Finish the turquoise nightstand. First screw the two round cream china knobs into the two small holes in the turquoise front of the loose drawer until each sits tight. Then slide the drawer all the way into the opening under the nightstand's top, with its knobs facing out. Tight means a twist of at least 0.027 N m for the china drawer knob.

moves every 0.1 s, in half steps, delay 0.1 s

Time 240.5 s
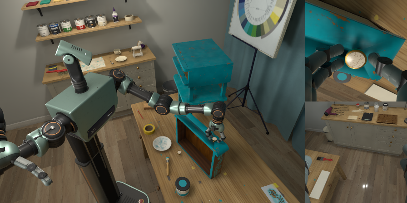C538 R409615308550550429417504444126t500425646i512574647m488574647e331648339 L575748458500600500578500438034t500526646i512475646m488475647e501697487

hold
hold
L499498504498506500500t500495500i500503500m500504500
L497498504498516500500i500504500m500505500
L497498504500552500500t500495500i500504500m500505500
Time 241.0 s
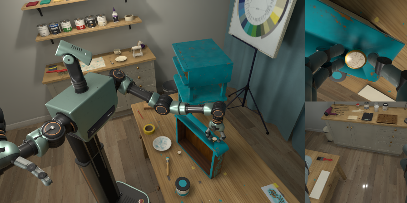C538 R409615308550550429417504444126t500425646i512574647m488574647e331648339 L575748458500600500580500439030t500524646i512476646m488477647e501697487

L498498502500590500500t500499500i500501501m500501500
L498500502500610500500t500496498i500501499m500502499
L497500504500614500500t500492497i500504499m500504498
L497498504500616498500t500488496i500507498m500507498
L497498506500612498500
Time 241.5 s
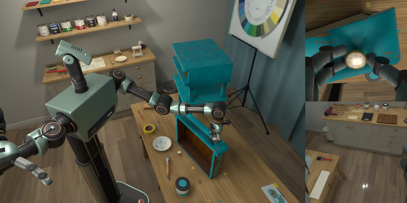C538 R409615308550550429417504444126t500425646i512574647m488574647e331648339 L575748458500600500507500400024t500522645i512480646m488480646e501697487

L497498506500614500500m500508498
L497498507500612500500
L498498508500612500500
L498498508500612500500
L499498506500614500500
